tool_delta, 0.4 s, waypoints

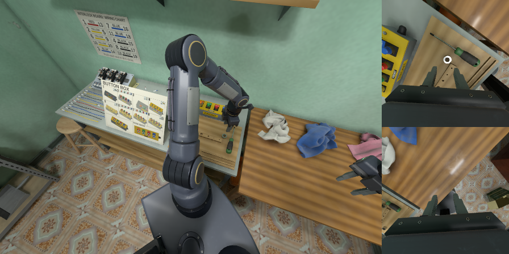R 535 496 103, 0 100 0, 44 0 -90, 39. L 204 637 446, 0 100 0, 9 0 -100, 42. Base. Head 60 55. Camera 1532, 0 82 57, 100 0 0

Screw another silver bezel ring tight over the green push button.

R500500500 L503507592500501492500 B500500500
